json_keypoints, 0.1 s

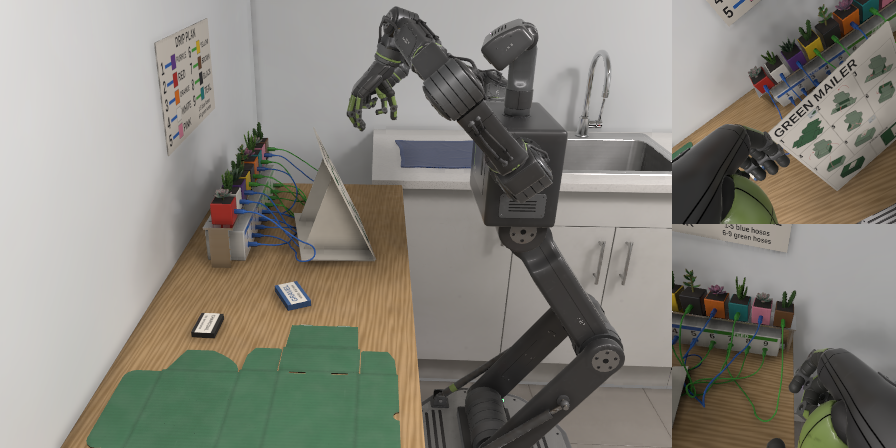R 387 -411 256, 12 42 -90, 96 -27 0, 30, tips 16 16 107, 16 79 108, 6 44 74, -10 40 66, -21 39 59. L 358 70 372, -27 -6 -96, -96 -2 28, 60, tips 15 -9 124, 21 -84 125, 4 -84 125, -13 -85 122, -27 -87 109. Base. Camera 363 1536 764, 6 -91 -41, -100 -6 -1
{"right": {"points": [372.1, -460.8, 363.8, 362.6, -403.8, 255.7, 411.1, -417.6, 255.9], "thumb": [16.1, 15.7, 107.3], "index": [15.7, 78.7, 107.9], "middle": [6.3, 43.7, 74.2], "ring": [-9.7, 40.5, 65.6], "little": [-21.5, 39.2, 59.5]}, "left": {"points": [391.3, 77.1, 487.6, 320.0, 69.3, 383.5, 396.8, 70.6, 361.4], "thumb": [15.2, -9.2, 124.2], "index": [21.3, -83.8, 125.0], "middle": [3.8, -84.5, 125.0], "ring": [-12.5, -84.8, 121.5], "little": [-27.2, -87.0, 109.3]}, "base": [0.0, 0.0, 0.000]}

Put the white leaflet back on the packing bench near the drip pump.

{"right": {"points": [371.4, -458.6, 363.6, 361.7, -401.8, 255.4, 410.7, -415.7, 255.7], "thumb": [16.2, 15.6, 107.3], "index": [15.5, 78.7, 107.8], "middle": [6.3, 43.7, 74.3], "ring": [-9.7, 40.4, 64.8], "little": [-21.2, 39.1, 58.9]}, "left": {"points": [391.7, 78.0, 486.8, 320.2, 70.2, 382.7, 397.1, 71.5, 360.6], "thumb": [15.2, -9.2, 124.3], "index": [21.2, -84.0, 125.0], "middle": [3.8, -84.2, 125.0], "ring": [-12.5, -85.0, 121.5], "little": [-27.1, -87.0, 109.4]}, "base": [-0.1, 0.1, 0.000]}
